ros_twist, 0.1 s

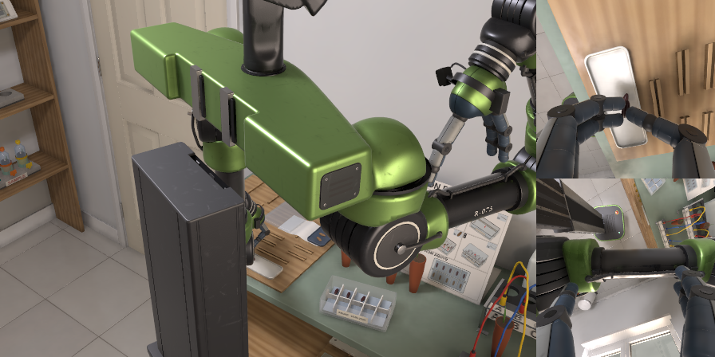R 244 -235 1645, 0 0 -100, 100 0 0, 126, tips 0 -75 146, 12 74 147, -12 74 147. L 327 563 904, 0 0 -100, 100 1 0, 1, tips 0 9 129, 12 -9 131, -12 -9 131. Base. Camera -432 -760 2128, 45 72 -54, 85 -53 0

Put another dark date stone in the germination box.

right_twist: {linear: {x: 0.000, y: -0.003, z: -0.001}, angular: {x: 0.00, y: 0.00, z: 0.00}}
right_gripper: {position: 0.126}
right_thumb: {thumb_x: 0.000, thumb_y: 0.000, thumb_z: 0.000}
right_index: {index_x: 0.000, index_y: 0.000, index_z: 0.000}
right_middle: {middle_x: 0.000, middle_y: 0.000, middle_z: 0.000}
left_twist: {linear: {x: 0.115, y: -0.228, z: 0.045}, angular: {x: 0.01, y: 0.01, z: -0.61}}
left_gripper: {position: 0.000}
left_thumb: {thumb_x: 0.000, thumb_y: 0.000, thumb_z: 0.000}
left_index: {index_x: 0.000, index_y: 0.000, index_z: 0.000}
left_middle: {middle_x: 0.000, middle_y: 0.000, middle_z: 0.000}
cmd_vel: {linear: {x: 0.000, y: 0.000}, angular: {z: 0.00}}
